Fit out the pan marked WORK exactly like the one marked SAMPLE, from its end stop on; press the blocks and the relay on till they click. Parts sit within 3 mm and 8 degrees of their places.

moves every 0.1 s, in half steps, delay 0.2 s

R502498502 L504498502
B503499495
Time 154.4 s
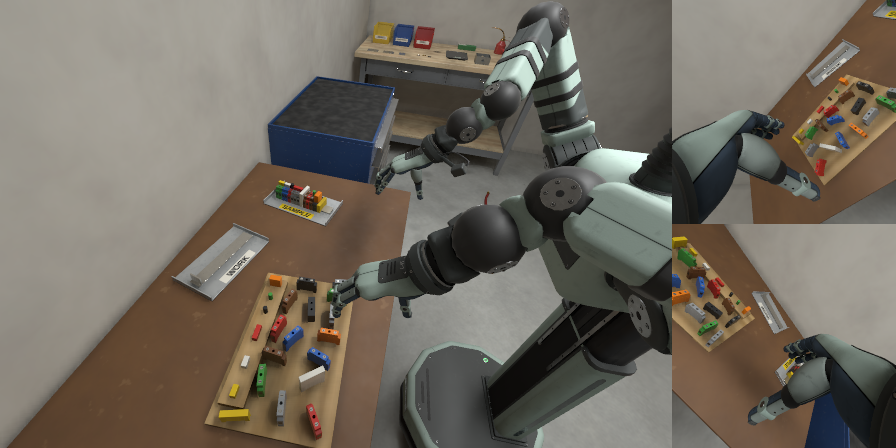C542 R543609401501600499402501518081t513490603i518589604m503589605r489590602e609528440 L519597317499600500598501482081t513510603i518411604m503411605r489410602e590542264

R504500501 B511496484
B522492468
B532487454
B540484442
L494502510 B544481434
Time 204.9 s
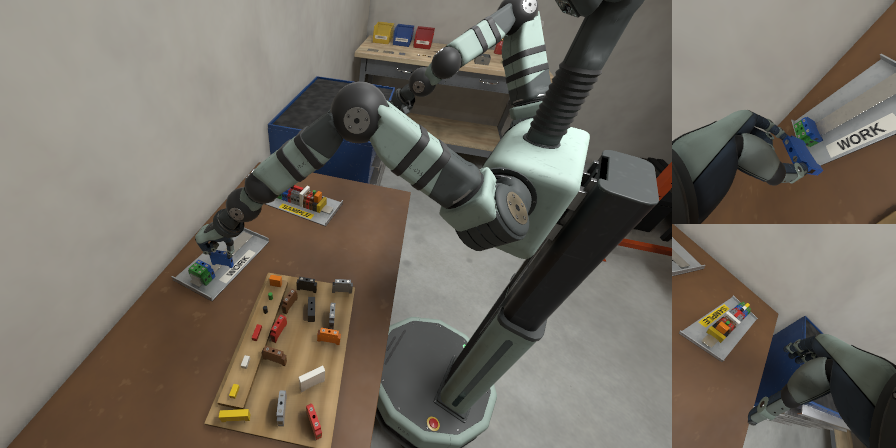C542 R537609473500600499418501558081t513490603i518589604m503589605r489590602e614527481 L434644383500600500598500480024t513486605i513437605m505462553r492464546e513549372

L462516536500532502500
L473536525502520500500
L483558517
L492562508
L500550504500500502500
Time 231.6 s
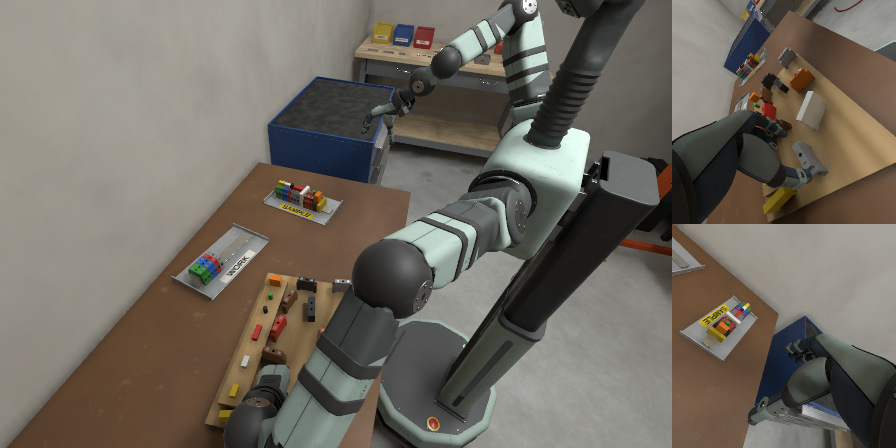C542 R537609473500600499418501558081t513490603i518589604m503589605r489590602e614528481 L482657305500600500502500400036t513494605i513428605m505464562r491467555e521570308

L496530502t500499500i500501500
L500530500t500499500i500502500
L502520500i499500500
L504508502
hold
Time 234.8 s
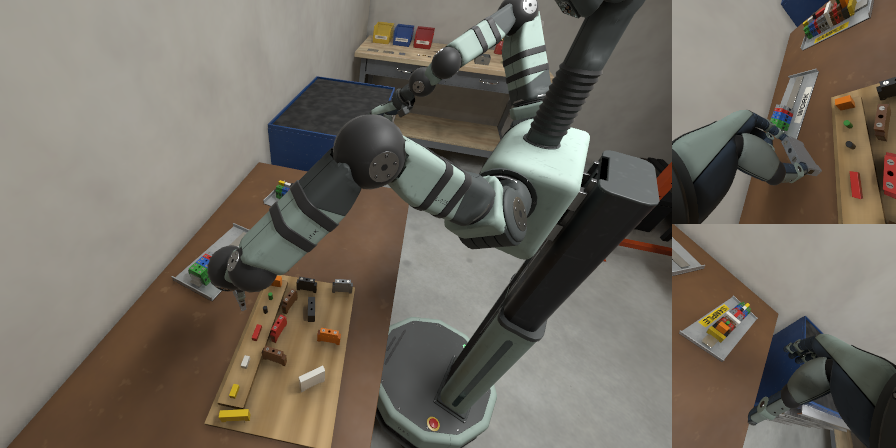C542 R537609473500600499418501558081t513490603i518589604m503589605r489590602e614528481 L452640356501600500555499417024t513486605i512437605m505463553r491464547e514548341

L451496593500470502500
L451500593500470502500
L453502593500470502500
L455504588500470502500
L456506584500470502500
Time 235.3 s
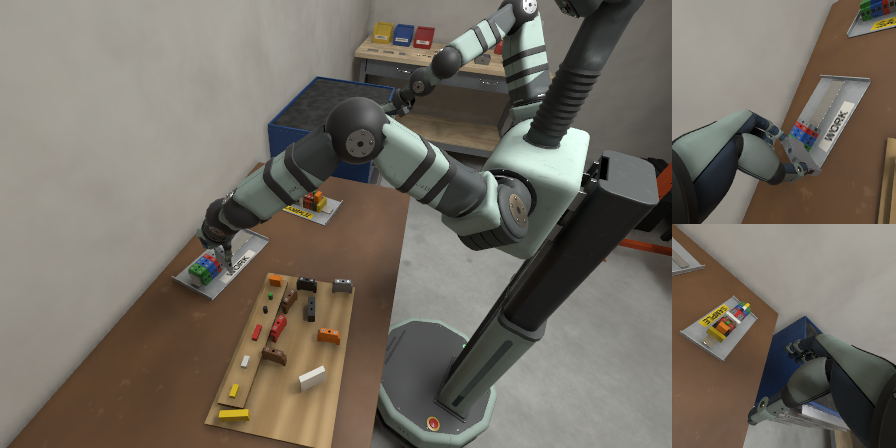C542 R537609473500600499418501558081t513490603i518589604m503589605r489590602e614528481 L438639381501600500576499435024t513486605i512437605m505463553r491464547e511549358

L464520572500476502500
L475540551500484502500
L485558529
L495564512t500486497m500499500r500499500
L500562502
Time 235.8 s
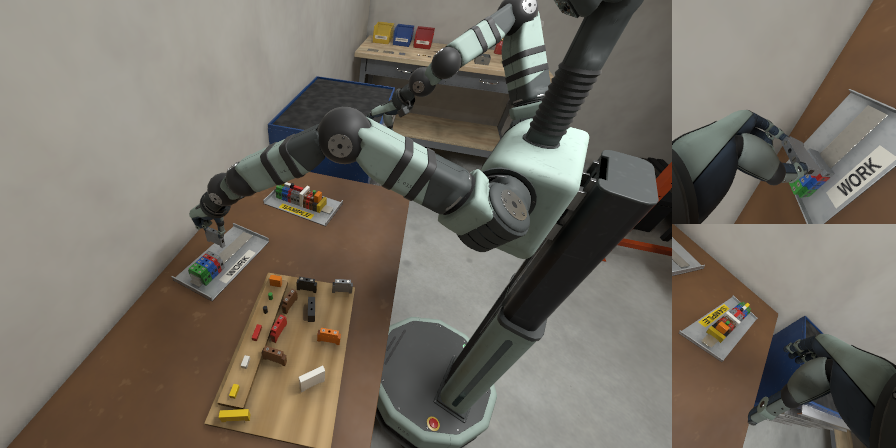C542 R537609473500600499418501558081t513490603i518589604m503589605r489590602e614528481 L427643400501600500589500454024t513486605i512437605m505463553r491464547e507560373

L504552498
L504536498
hold
L504500500
hold
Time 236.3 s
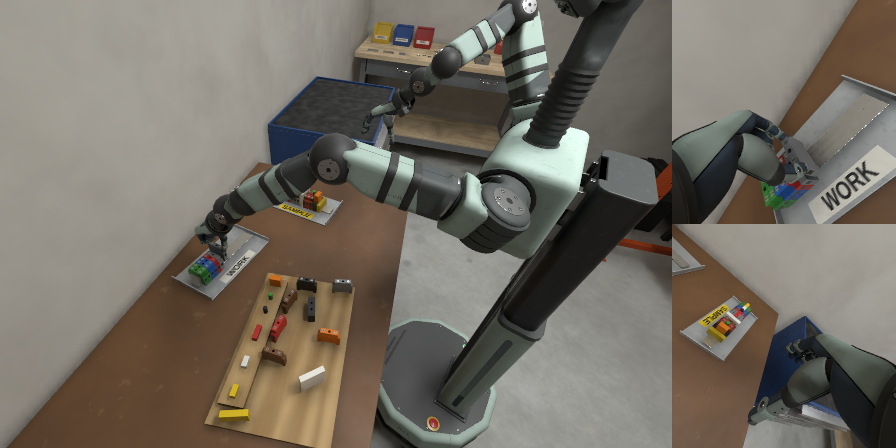C542 R537609473500600499418501558081t513490603i518589604m503589605r489590602e614528481 L425660403500600500590500455024t512486604i512437605m505462553r491464547e504572375

hold
L502500496502500498500
L500502492506500498500
L499504490508500498500
L502506492506500498500
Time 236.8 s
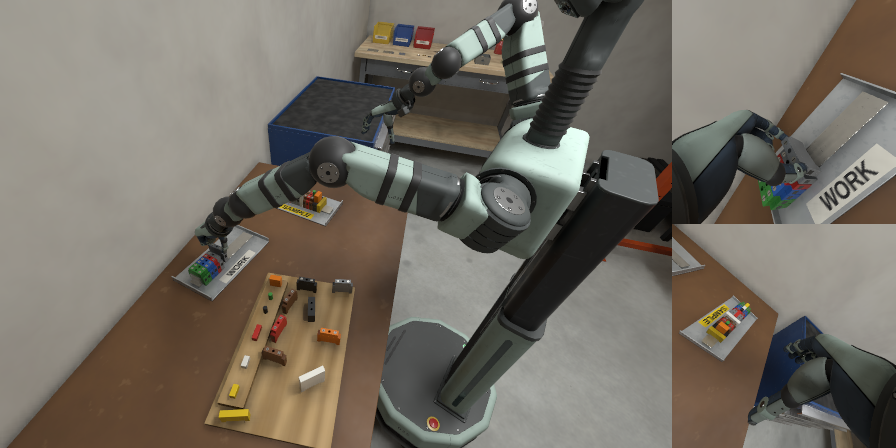C542 R537609473500600499418501558081t513490603i518589604m503589605r489590602e614528481 L425660402501600501590500456024t512486604i512437605m505462553r491464547e504573374

L502508494
L502508498502500500500
L504508498
L504508498
L504510498
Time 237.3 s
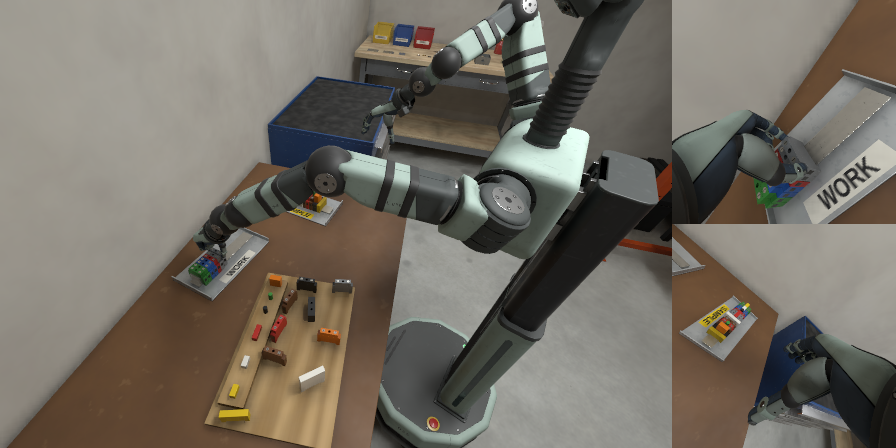C542 R537609473500600499418501558081t513490603i518589604m503589605r489590602e614528481 L424663401502600505590500456024t512486604i512437605m505462553r491464547e502576371

L504510498
L506510498
L506510498
hold
hold
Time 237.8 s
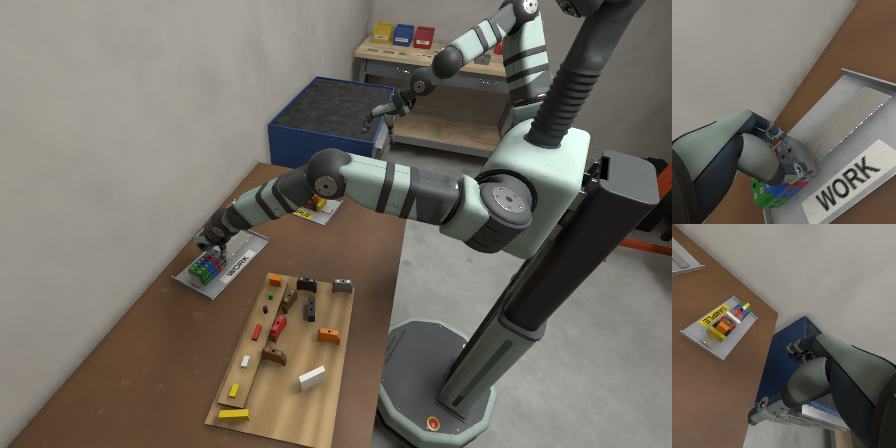C542 R538608473500600499418501558081t513490603i518589604m503589605r489590602e614528481 L424664401501600506590502456024t512486604i512437605m505462553r491464547e502577371

L506504498t500493499i501507499
L506498498t501500500i500501500
L504498498t500501500i500499500
Lt500501500
Lt500501500
Lt500501500i500499500
Lt500505500i500495500
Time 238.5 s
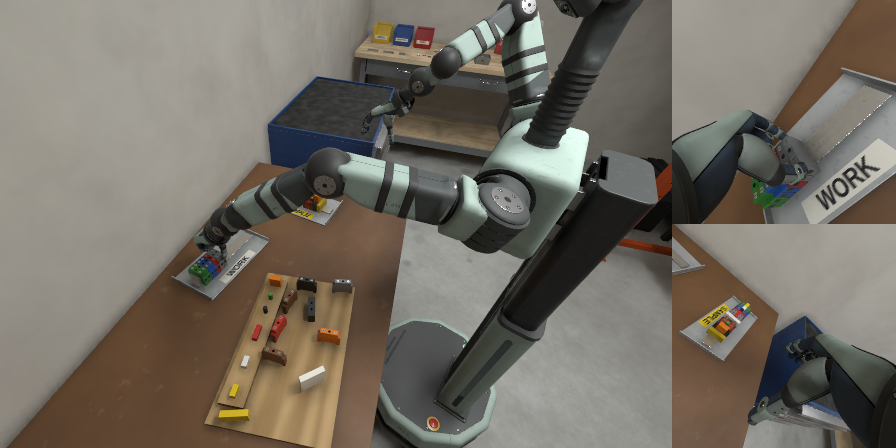C542 R537609473501600499418501558081t513490603i518589604m503589605r489590602e614528481 L424664401502600506590501456027t512487604i512434605m505462553r491464547e502577371

Lt500507500i500492500m500501504r500501504
Li501494500m500500505
Lm500500505r500501504
L504492500t501501500i501500500m500500505r500501504
L504474500m500501504r500501504
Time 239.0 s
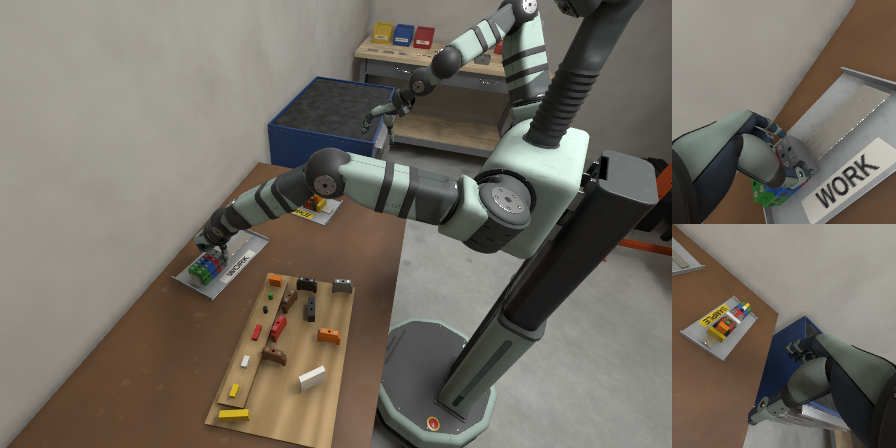C542 R537609473500600499418501558081t513490603i518589604m503589605r489590602e614528481 L425664400502600505590500456036t512493604i512427605m505463556r491464550e502577371

L506454500m500501503r500501503
L520444497500506500500r500501502
L532446494500516500500m500500501
L534464492498526500500
L532484492498534500500
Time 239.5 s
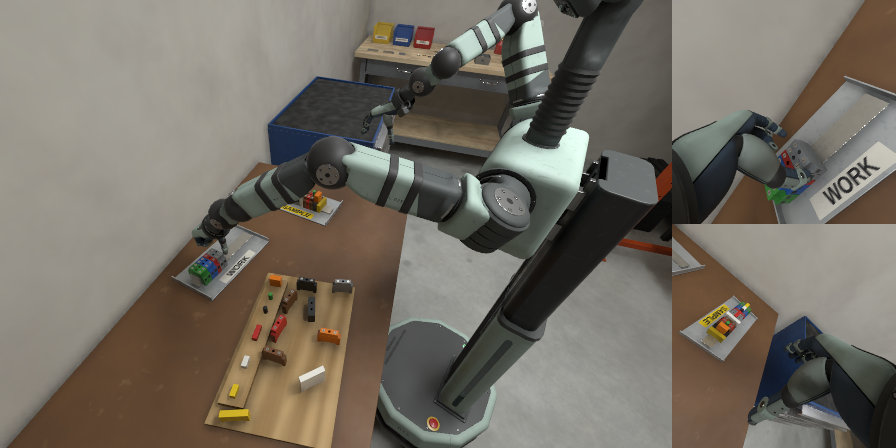C542 R537609473500600499418501558081t513490603i518589604m503589605r489590602e614528481 L426656400502600506589500454037t513494604i513427605m505463562r491466555e504569370

L536494490500536500500
L542494490500538500500
L546494490500538500500
L548494490500538500500
L546494490500538500500
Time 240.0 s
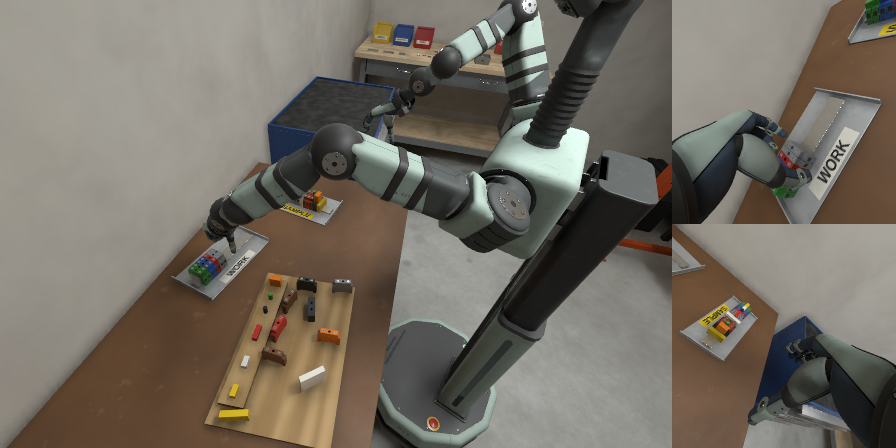C542 R537609473500600499418501558081t513490603i518589604m503589605r489590602e614528481 L435651398503600504571500430037t513494604i513427605m505463562r492466555e505563365

L546494490500538500500
L546496490500536500500
L546496490500536500500
L546496490500538500500
L546496490500538500500
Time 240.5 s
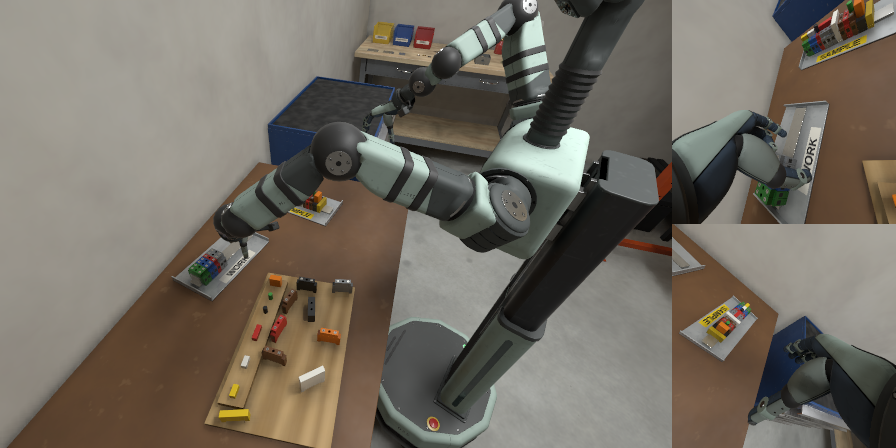C542 R537609473500600499418501558081t513490603i518589604m503589605r489590602e614528481 L447650395503600502542501409037t513494604i513427605m505463562r491466555e505560361

L546496490500538500500
L548498490498538500500
L548498490498538500500
L546498492500538500500
L546498490500536500500
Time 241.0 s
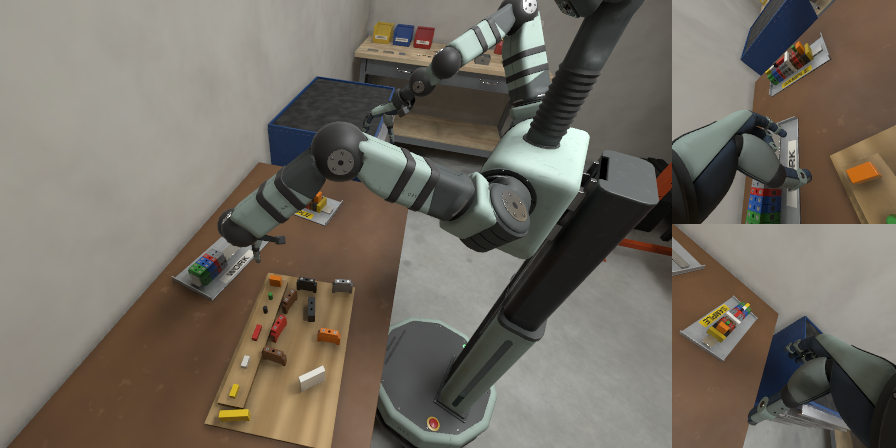C542 R537609473500600499418501558081t513490603i518589604m503589605r489590602e614528481 L459650392503600501508500400037t513494604i513427605m505463562r492466555e506560360

L546500490500536500500
L546500490500538500500
L548502490500538500500
L548502490500538500500
L546502490500538500500
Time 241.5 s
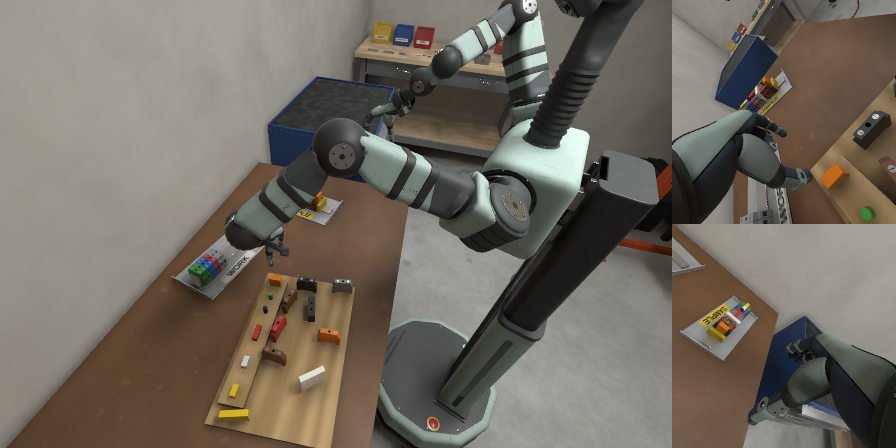C542 R537609473500600499418501558081t513490603i518589604m503589605r489590602e614528481 L470650389502600500473500404037t513494604i513427605m505463562r491466555e506559362

L546502490500538500500
L546502490500536500500
L546504490500536500500e505494510
L546504490500538500500e505492510
L546504490502538500500
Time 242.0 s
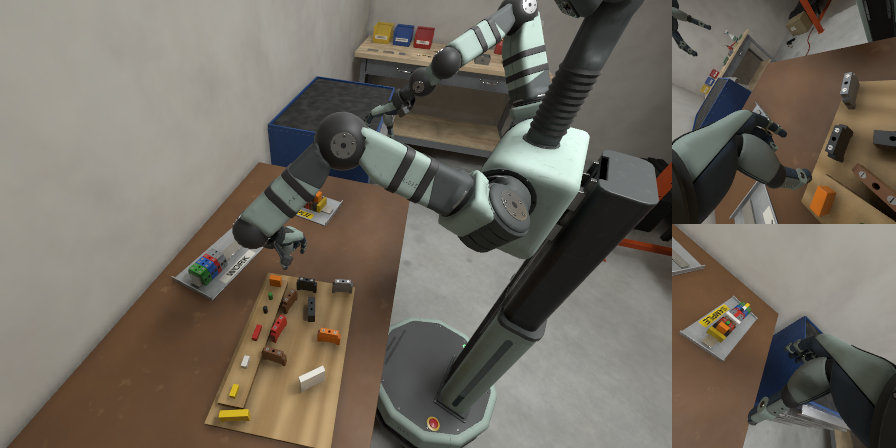C542 R537609473500600499418501558081t513490603i518589604m503589605r489590602e614528481 L482652386501600499441500419037t513494604i513427605m505463562r492466555e507559368

L546506490500538500500
L546506490500538500500
L546504490500536500500e512498537
L548504490500536500500e514494533
L548506490500538500500e518496541
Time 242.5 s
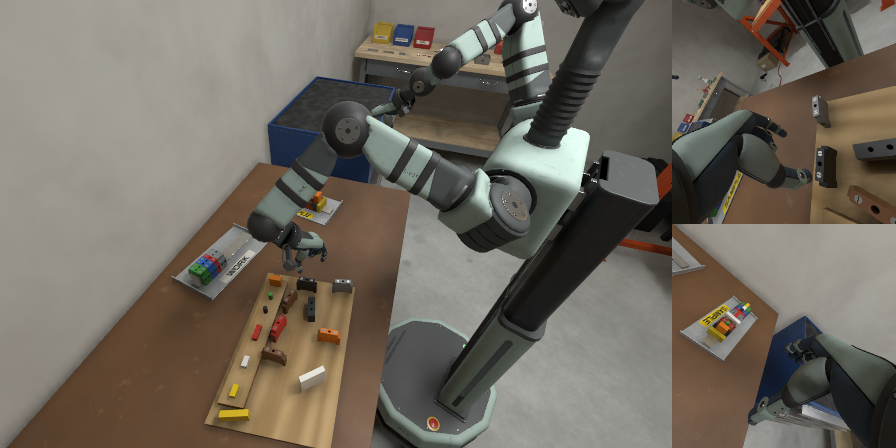C542 R537609473500600499418501558081t513490603i518589604m503589605r489590602e614528481 L493654383501600499417500445037t513494604i513427605m505463562r492466555e509557375

L546506490500538500500e521504551
L546506490500538500500
L544506490500536500500
L542506490502534500500
L536504490502528500500
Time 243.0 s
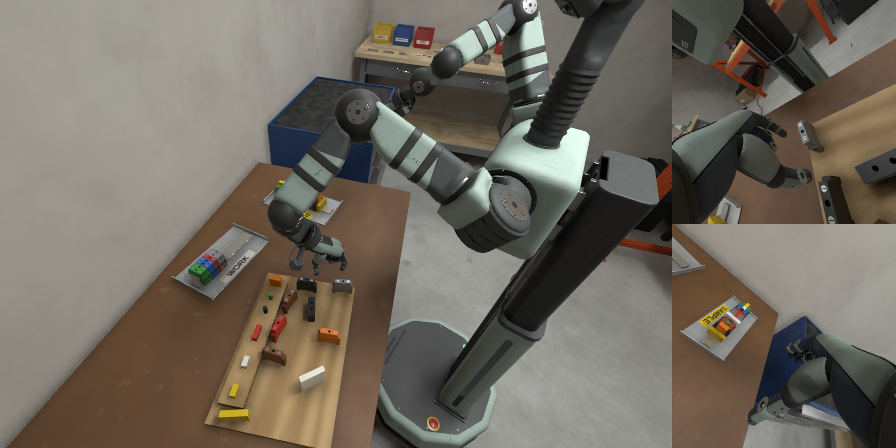C542 R537609473500600499418501558081t513490603i518589604m503589605r489590602e614528481 L505655380500600500403500477037t513494604i513427605m505463562r492466555e515557388

L526502493500522500500
L514500495
hold
L502500500500500500500
hold
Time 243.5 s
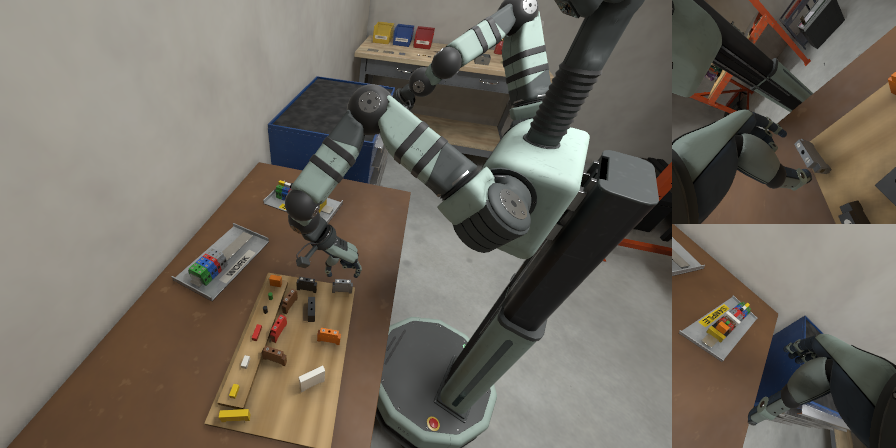C542 R538609473500600499418501558081t513490603i518589604m503589605r489590602e614528481 L513657378500600500400500500037t513494604i513427605m505463562r492466555e521558398

hold
hold
hold
L502500498
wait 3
L506514500t500499500
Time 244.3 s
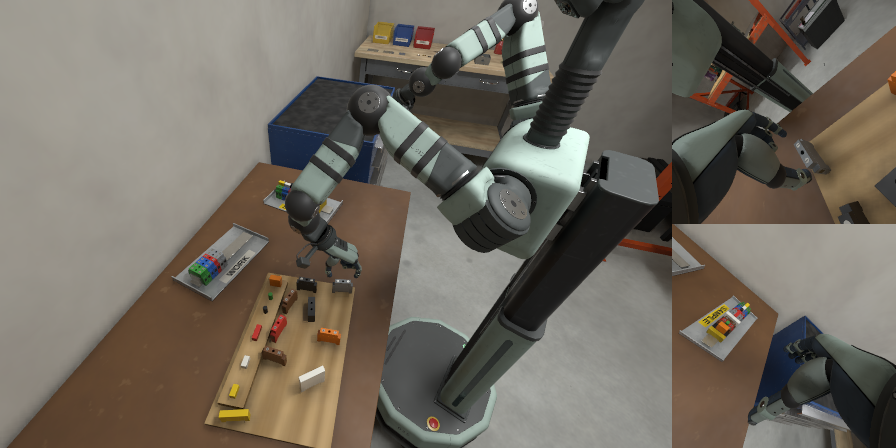C542 R537609473500600499418501558081t513490603i518589604m503589605r489590602e614528481 L513657378500600500400500500037t513494604i513427605m505463562r491466555e520559398

L508528500t500494500i500505500
L506532500t500498500i500502500
L504528500t500497500i500502500
L502518500t500501500
hold
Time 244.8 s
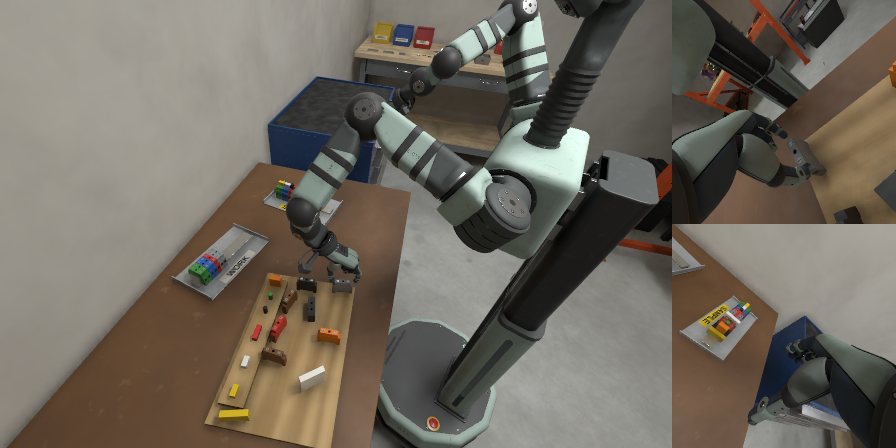C542 R537609473500600499418501558081t513490603i518589604m503589605r489590602e614528481 L514663378500600500400500500032t513491604i513430605m505463562r491466555e519562399

Lt500501500
hold
Lt500498500i500502500
Lt500494500i500505500
hold
Lt500495500i500505500
L504494498t500496500i500505500
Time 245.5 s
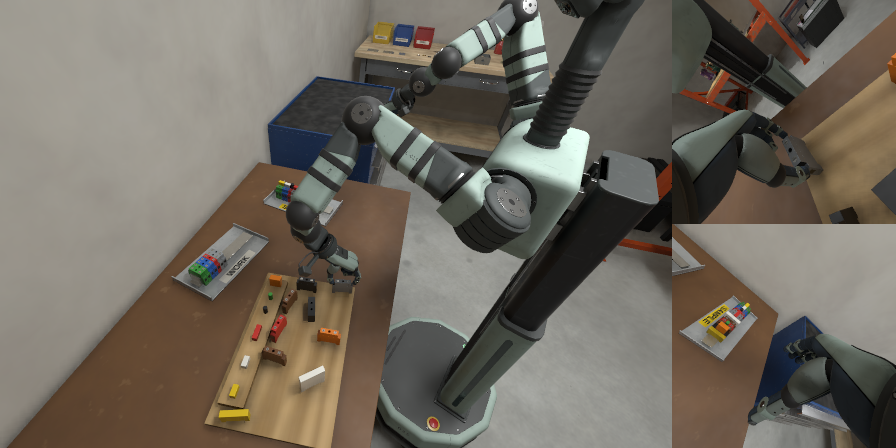C542 R537609473500600499418501558081t513490603i518589604m503589605r489590602e614528481 L514664378500600500400500500031t513491604i513431605m505463562r492466555e518564399

L504476498t500501500i500502500
L500454500t500496500i500504500
L488440505500496502500t501490499i501509499m500500498r500500498
L476438507500488500500t501486498i501512498m500500497
L474456507500476500500r500500497
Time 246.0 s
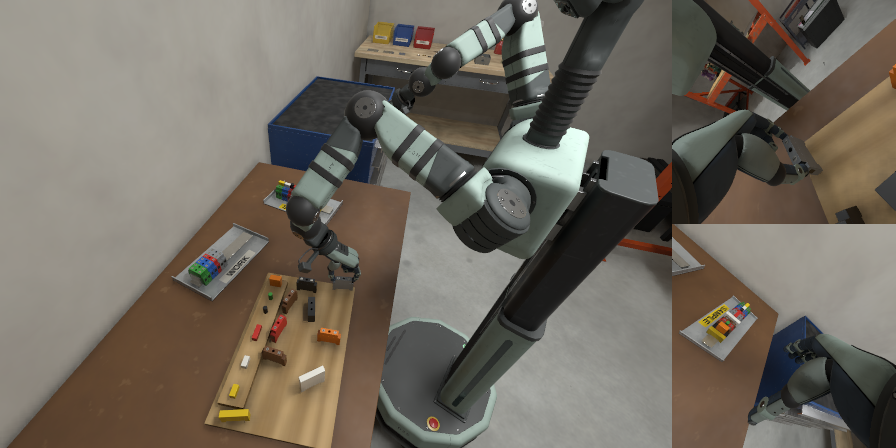C542 R537609473500600499418501558081t513490603i518589604m503589605r489590602e614528481 L513659378500600500400500500026t513488605i513436606m505463562r492466555e520560399

L474480507500468500500t500486497i501514497m500500497
L468494508500464500500r500500498
L462496510500462500500t501486498m500500497r500500498
L463496512500462500500r500500498
L461496514500462500500
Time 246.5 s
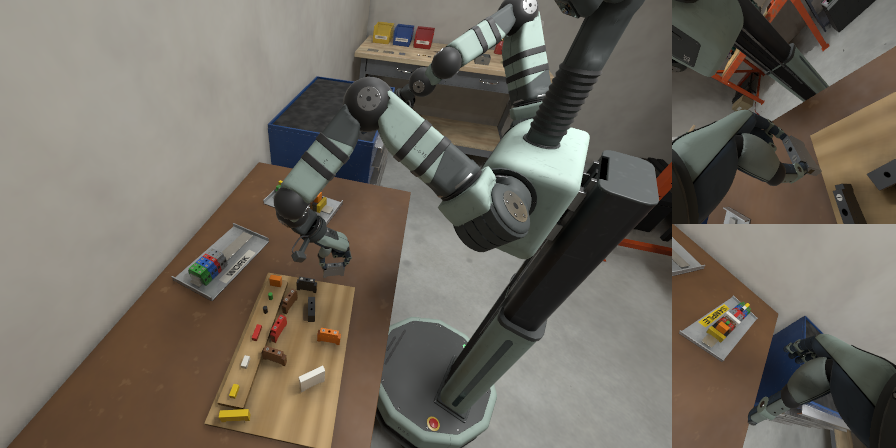C542 R537609473500600499418501558081t513490603i518589604m503589605r489590602e614528481 L506650381500600500403500477024t512486604i513437605m505463558r492466552e517552388

L461496514500462502500m500500498r500499498
L461496512500462502500
L461496512500462500500
L461496514500462500500m500499498r500499498
L461496514502462502500
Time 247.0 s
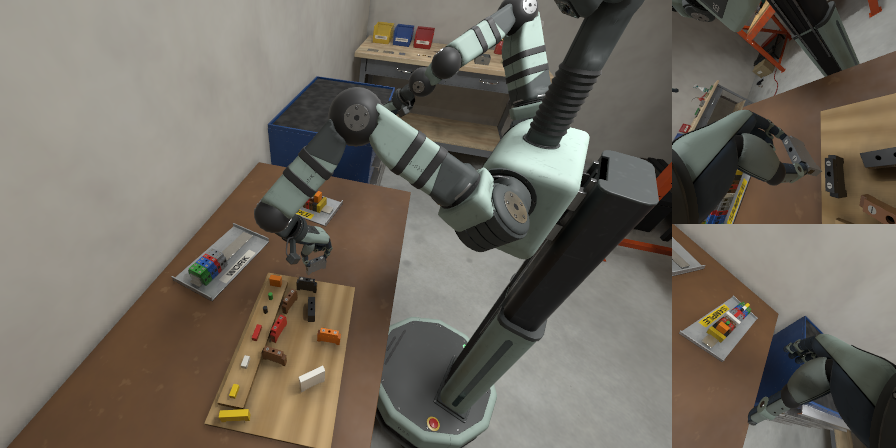C542 R537609473500600499418501558081t513490603i518589604m503589605r489590602e614528481 L494649384500600500417500444024t513486605i512437605m505463555r491466549e512552374

L461498514500462502500
L461498514500462502500
L461498514500464502500
L461500514500464500500
L461502512500462500500
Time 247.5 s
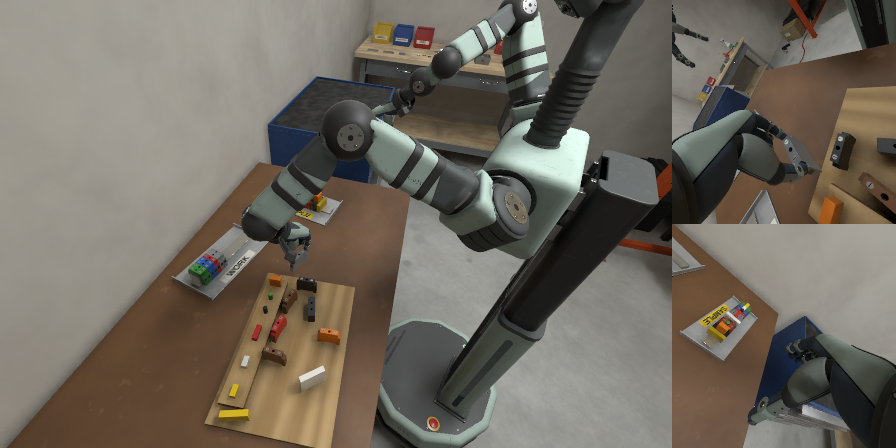C542 R537609473500600499418501558081t513490603i518589604m503589605r489590602e614528481 L483649388500600500442500419024t513486605i512437605m505462553r491465547e509554365

L461502512500462502500
L461500514500462502500
L461502514500462502500
L463504514500462502500
L461504514500462502500
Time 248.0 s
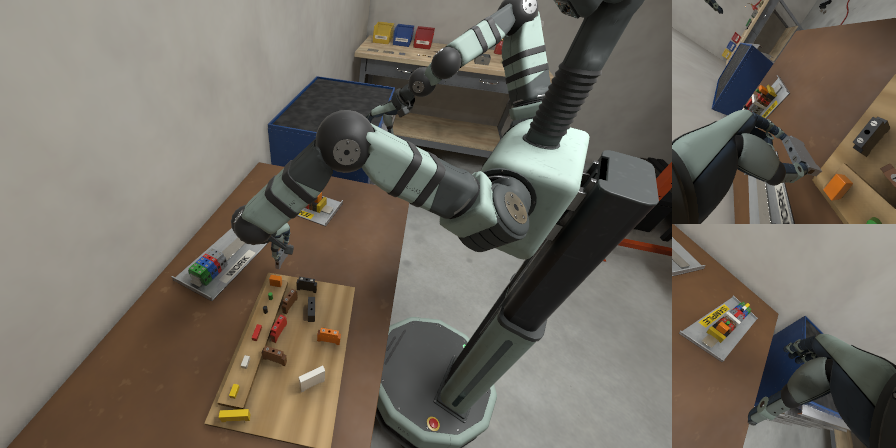C542 R537609473500600499418501558081t513490603i518589604m503589605r489590602e614528481 L471649391500600500474500403024t513486605i512437605m505462553r491465547e508555360

L461504514500462502500
L461506514500462500500
L463508514500464500500
L461508514500464502500
L461508514500462502500
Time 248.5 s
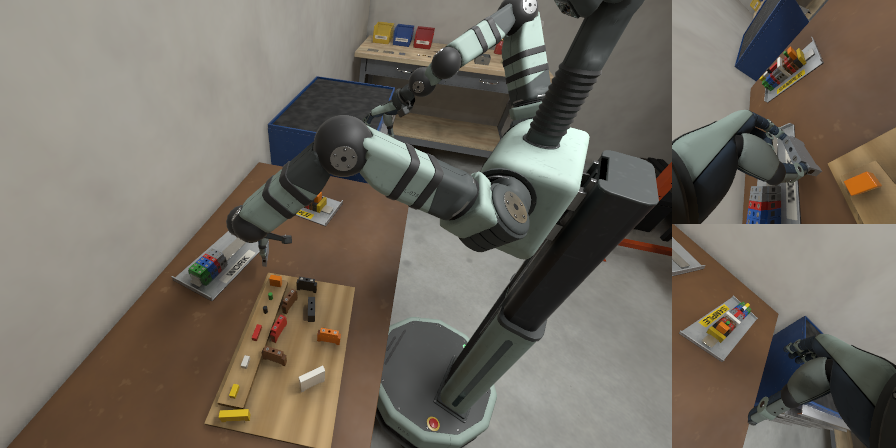C542 R537609473500600499418501558081t513490603i518589604m503589605r489590602e614528481 L459651395500600500510500400024t513486605i512437605m505462553r491465547e507557360

L461508514500462502500
L463510514500462502500
L463510514500462502500
L461510514500462502500
L461510514500462502500
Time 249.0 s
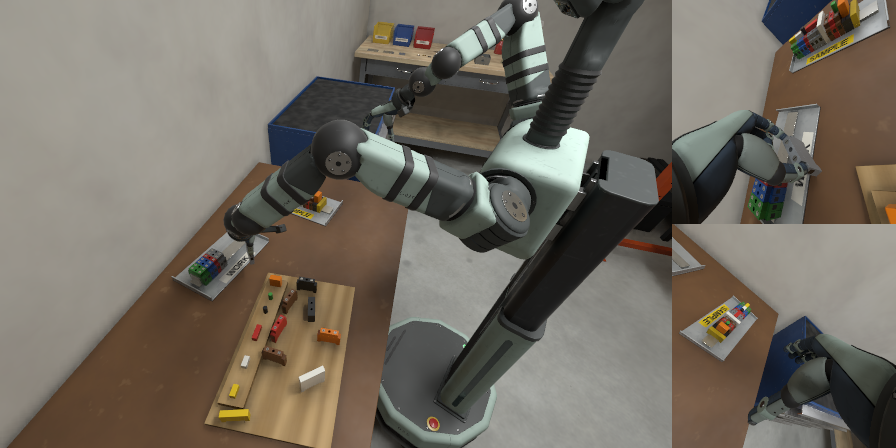C542 R537609473500600499418501558081t513490603i518589604m503589605r489590602e614528481 L448654399500600500544500410024t513486605i512437605m505462553r491465547e506560362

L461510514500464500500
L461510514500464500500
L461510512498462502500
L463510514498462502500
L465508516500464502500
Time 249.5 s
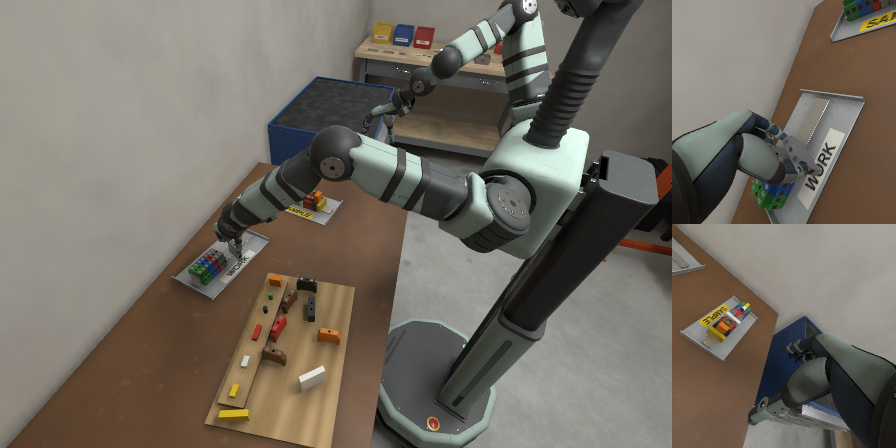C542 R537609473500600499418501558081t513490603i518589604m503589605r489590602e614528481 L436658402500600500572500430024t513486605i512437605m505462553r491465547e504565367

L470508510500470502500
L480504507500480502500
L492502502500490500500
L500498500
L502496500500500502500
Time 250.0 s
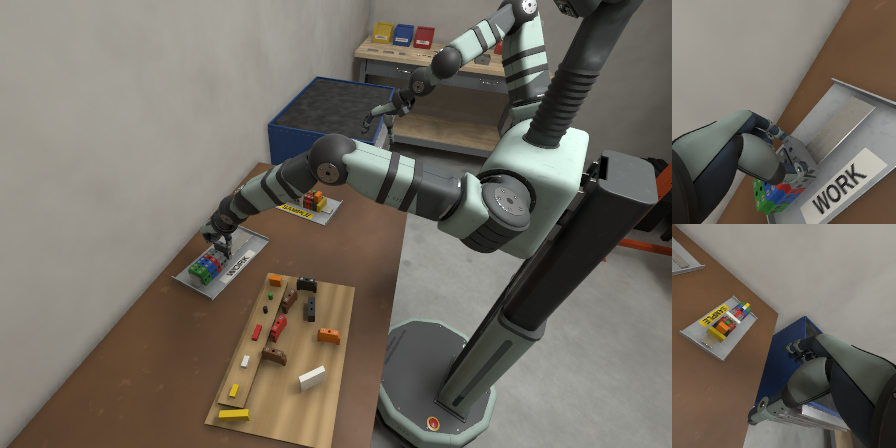C542 R537609473500600499418501558081t513490603i518589604m503589605r489590602e614528481 L427661405500600500589500454024t513486605i512437605m505462553r491465547e504572373

hold
L504498500
L504498500500500500500
L502498496502500498500
L500500492506500496500
L499500490510500495500
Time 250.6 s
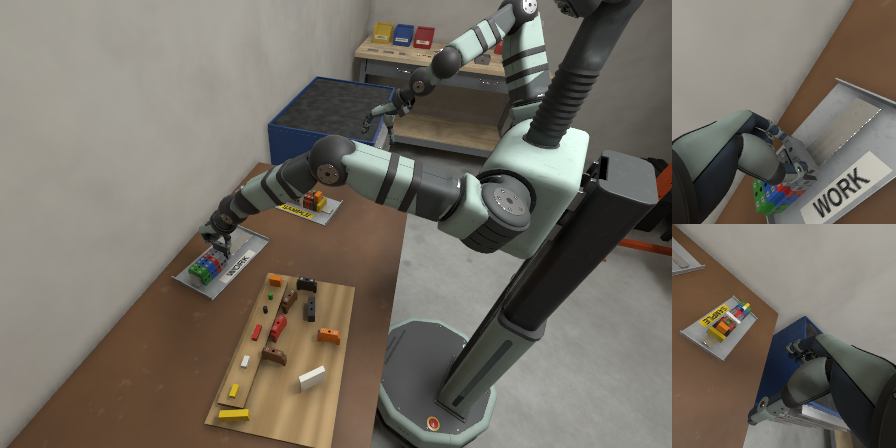C542 R537609473500600499418501558081t513490603i518589604m503589605r489590602e614528481 L426661405499600500590501456024t513486605i512437605m505462553r491465547e504572374

L499502490510500495500
L499504490
L500506494502500498500
L502508498
L504512498
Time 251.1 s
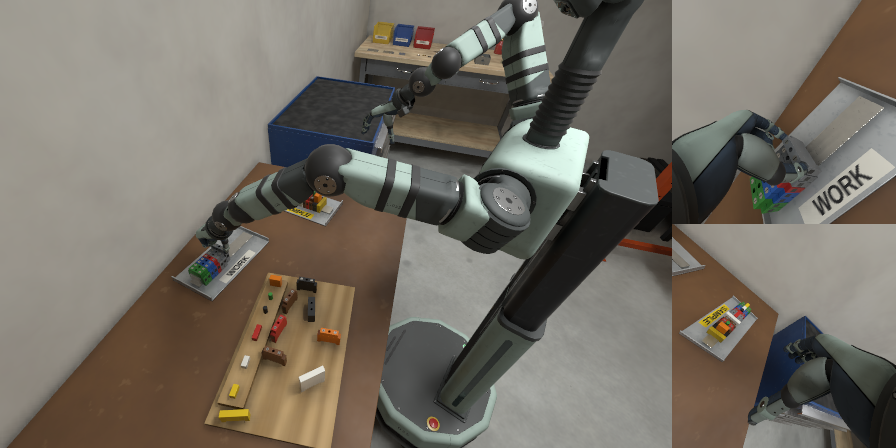C542 R537609473500600499418501558081t513490603i518589604m503589605r489590602e614528481 L426662403503600506590500456024t513486605i512437605m505462553r491465547e502575370

L504512498t500485497r500499500
L504512498
L504512498500500500500
hold
hold
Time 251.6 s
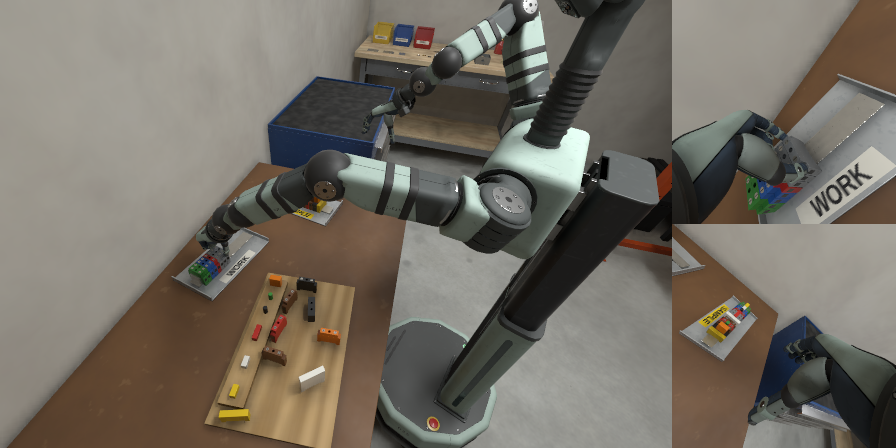C542 R538608473500600499418501558081t513490603i518589604m503589605r489590602e614528481 L425664403503600507590501456024t513487605i513437605m505462553r491464547e502577369

L504504498t500492499i501506499
L506500496t500499500i500499500
L504498498t500501500
L504498498i500499500
Lt500501500i500499500
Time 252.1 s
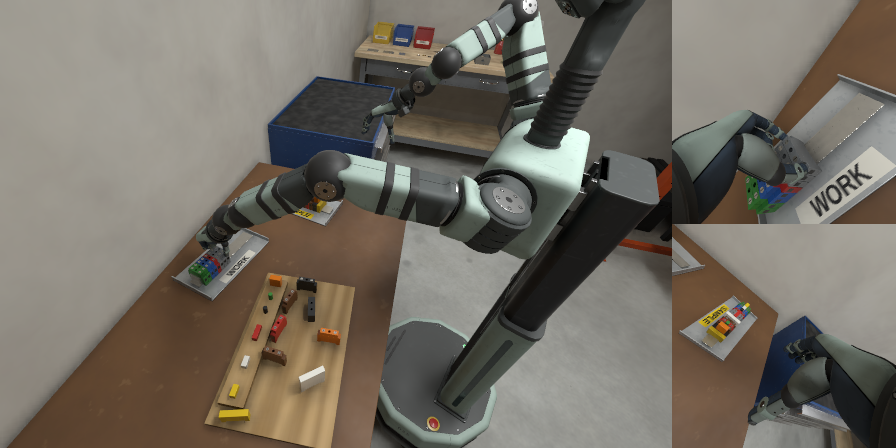C542 R537609473500600499418501558081t513490603i518589604m503589605r489590602e614528481 L425664403503600508590501456025t512487604i513437605m505462553r491464547e502577369

Lt500501500i500499500
Lt500505500i500495500
Lt500506500i500492500m500501504r500501504
Lm500502506r500502505
Lt500502500i500497500m500501506r500502506
Lm500500505r500501504
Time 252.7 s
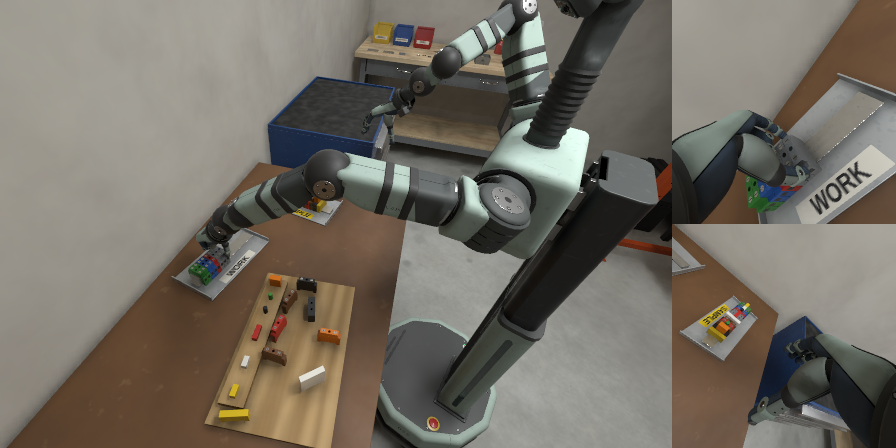C542 R537609473500600499418501558081t513490603i518589604m503589605r489590602e614528481 L425664403503600507590500456033t512492605i512430605m505462554r491464548e502577369

L504496500m500500504r500500503
Lr500500502
Lm500500501
hold
hold
